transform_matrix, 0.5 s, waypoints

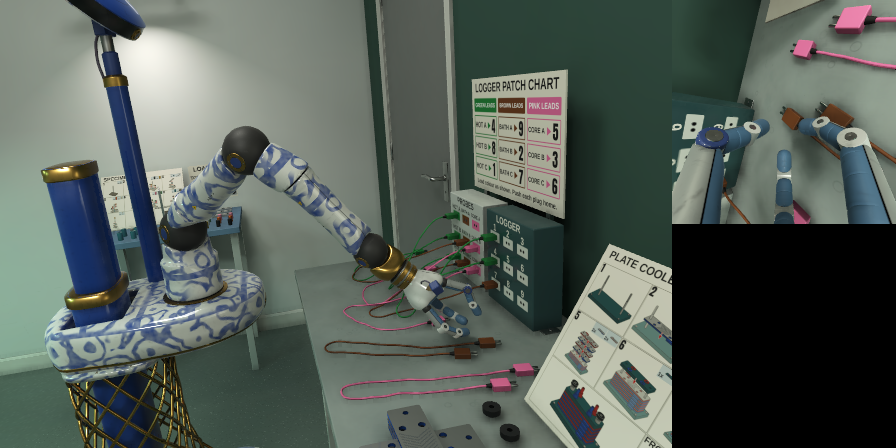R 644 -317 59, 71 -27 -65, -61 23 -76, 40, tips 0 -27 146, 24 14 146, -24 14 147. Base. Camera 257 -1191 547, 14 95 -26, 98 -18 -10
matrix: -0.353 -0.606 0.713 0.644 -0.936 0.228 -0.269 -0.317 0.001 -0.762 -0.648 0.059; gripper: 0.040; thumb: 0.000 -0.027 0.146; index: 0.024 0.014 0.146; middle: -0.024 0.014 0.147
base: 0.000 0.000 0.000

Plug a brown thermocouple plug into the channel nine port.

matrix: -0.265 -0.697 0.667 0.676 -0.964 0.192 -0.183 -0.333 0.000 -0.691 -0.722 0.029; gripper: 0.039; thumb: 0.000 -0.028 0.146; index: 0.025 0.014 0.147
